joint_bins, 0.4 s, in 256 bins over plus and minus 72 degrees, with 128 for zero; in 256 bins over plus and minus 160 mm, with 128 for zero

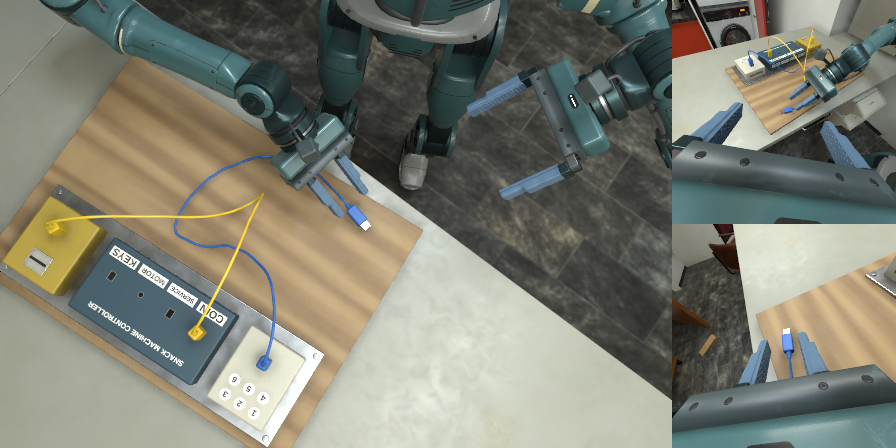R joints 77 55 -86 132 -127 41 34, 419 -42 1103, 45 68 -58, 83 -56 0, 40. L joints 48 44 -6 141 -92 89 5, 357 126 1275, 47 -72 -51, -87 -46 -17, 110. Torso joints 496. Base. Camera 628 -25 2016, -18 -3 -98, -21 98 1

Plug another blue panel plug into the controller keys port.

122 122 128 125 115 130 137 92 129 128 128 128 128 128 128 255 126 128 128 128
